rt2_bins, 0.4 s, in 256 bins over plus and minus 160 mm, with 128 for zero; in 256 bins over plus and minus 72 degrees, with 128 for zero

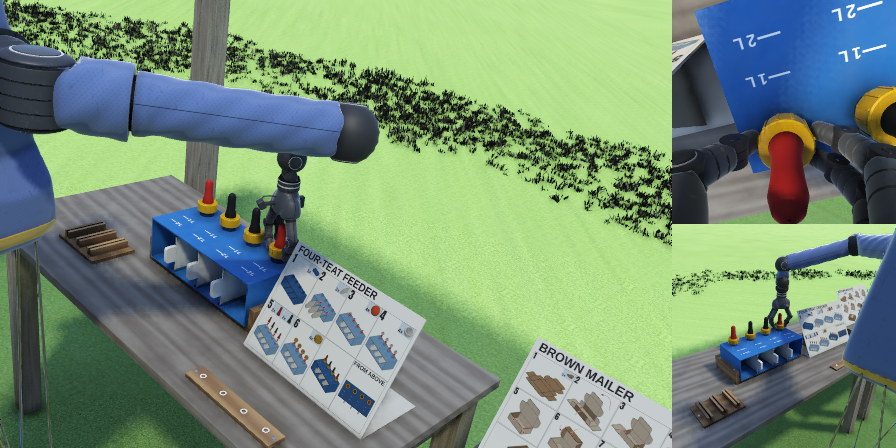R 760 -314 185, 0 0 -100, 49 87 0, 48, tips 0 -35 176, 15 37 178, -15 34 178. Base. Camera -664 -1280 1093, 79 45 -43, 55 -83 14

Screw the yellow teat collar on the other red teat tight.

0 127 128 128 128 128 55 199 128 128 128 128 128 128 128 128 128 128 128 128
